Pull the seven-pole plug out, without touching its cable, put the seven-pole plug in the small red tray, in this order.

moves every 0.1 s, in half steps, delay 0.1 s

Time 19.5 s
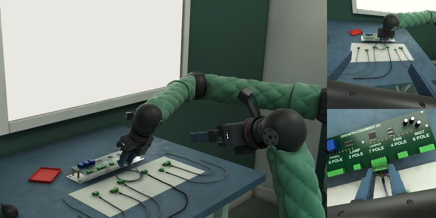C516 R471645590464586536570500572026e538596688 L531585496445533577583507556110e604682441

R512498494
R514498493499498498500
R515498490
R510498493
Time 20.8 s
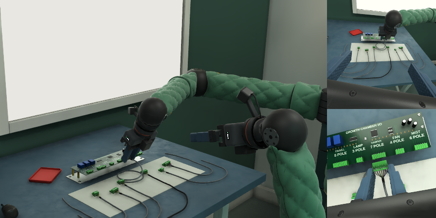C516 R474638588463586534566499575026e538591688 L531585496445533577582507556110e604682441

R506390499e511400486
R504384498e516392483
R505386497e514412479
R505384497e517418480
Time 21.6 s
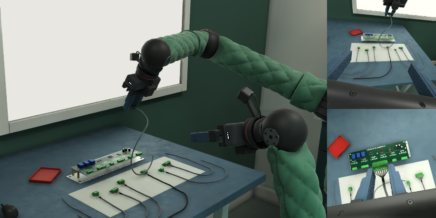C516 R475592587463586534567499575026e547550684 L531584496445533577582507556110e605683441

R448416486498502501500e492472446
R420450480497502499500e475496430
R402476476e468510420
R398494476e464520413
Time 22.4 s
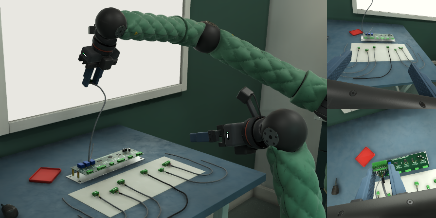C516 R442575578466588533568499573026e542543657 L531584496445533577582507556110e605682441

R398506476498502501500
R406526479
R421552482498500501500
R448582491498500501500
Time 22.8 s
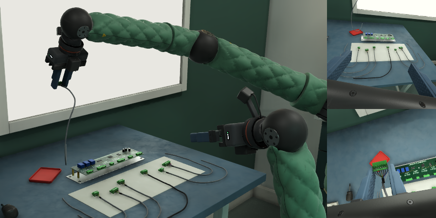C516 R420577572467589532569500572026e537550632 L531585496445533577582507556110e605682441

R477598498
R495608503498500501500
R504610503496500497500
R503606501
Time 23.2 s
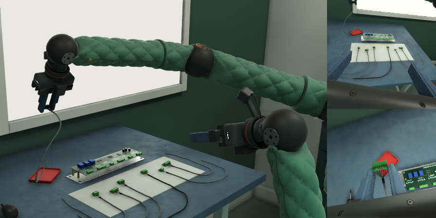C516 R412597570467589531569500572026e533561628 L531584496445533577582507556110e604682441

R504604498
R503596501497500499500
R504580503496500497500
R504566503
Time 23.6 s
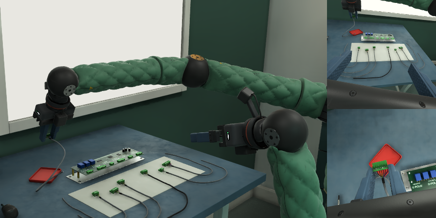C516 R412621570468590530569501572026e530573633 L531585496445533577582507556110e605682441

R505554502
R504540503 L503496501
R501526502
R503514501499500498500
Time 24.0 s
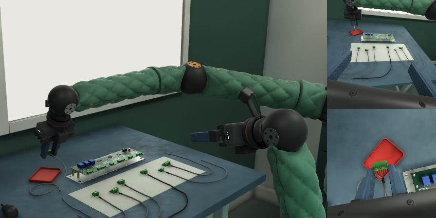C516 R413632570469590529569500572026e529577634 L531584496445533577582507556110e605682441

R504504503
hold
hold
hold
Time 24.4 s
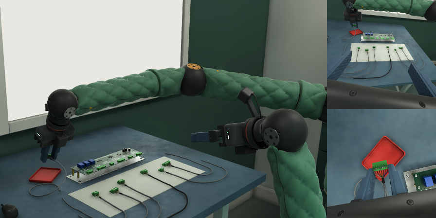C516 R413634570470591529569500572026e529579634 L531584496445533577582507556110e605682441

hold
R499506507496500497500
R493518513492500493500
R489530519487500489500
R488538520486500485500
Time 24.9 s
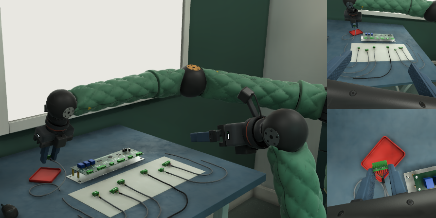C516 R411637571473593526569500572026e528582633 L531584496445533577582507556110e605682441

R488540520486500485500
R492534515487500489500
R497530513492500493500
R500524509
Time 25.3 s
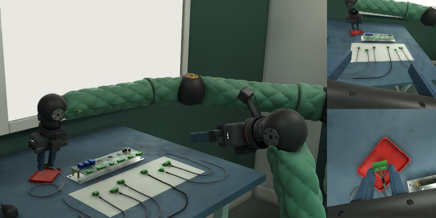C516 R408645574483597517569500572026e528589631 L531584496445533577582507556110e605682441

R503518505
R504512503
hold
hold
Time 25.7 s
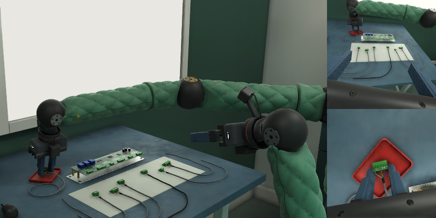C516 R408649575483597516569500572026e528591631 L531584496445533577582507556110e605682441

hold
hold
R504498503499500498516
hold
hold
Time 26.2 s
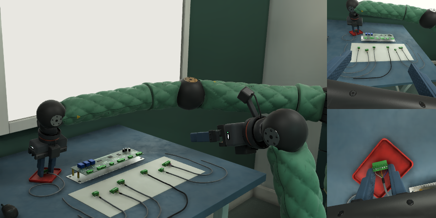C516 R408649575484597516569500572027e528591631 L531584496445533577582507556110e605682441

hold
R504492503
R504482503
R504466503
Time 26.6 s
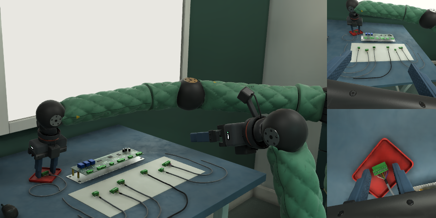C516 R408649575484597516569500572042e528590631 L531584496445533577582507556110e605682441

R504448503501500502500
R507432501502500504500
R512422496506500508500
R517416489511500512500
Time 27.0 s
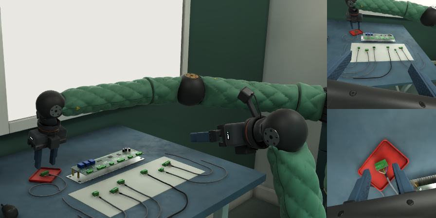C516 R408640575483597516569500572042e528586631 L531584496445533577582507556110e605682441

R521430485514498515500
R521440485514498515500
R517456489514500513500
R515462490513500511500
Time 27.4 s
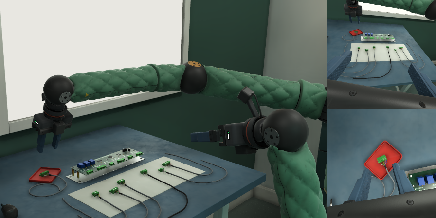C516 R412625572473593525569500573042e529576634 L531584496445532577582507556110e605682441

R512470494509500509500
R511478495505500506500
R506486499
hold
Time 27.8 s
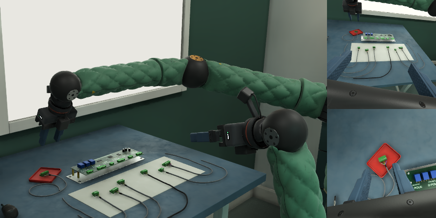C516 R414619569466589532569500573042e531571634 L531584496445533577582507556110e605682441

hold
hold
hold
hold
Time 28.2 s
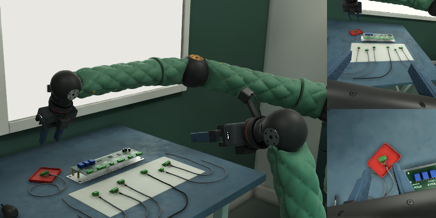C516 R414619569466589532569500573042e531571634 L531584496445533577582507556110e605682441

hold
hold
hold
hold
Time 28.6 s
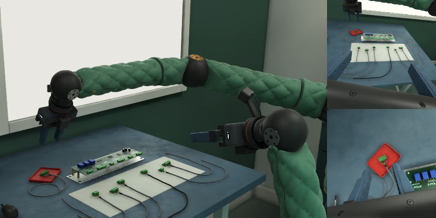C516 R414619569466589532569500573042e531571634 L531584496445533577582507556110e605682441

done
